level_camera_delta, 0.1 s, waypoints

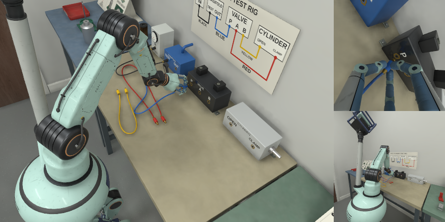R 105 870 994, 65 62 45, 74 -36 -57, 12, tips 0 -15 146, 9 6 144, -13 9 146. Base. Camera 924, 2 73 68, 100 -2 0

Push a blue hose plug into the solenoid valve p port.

R507501504498503503488t500503499i500500500m503496498 B499500500
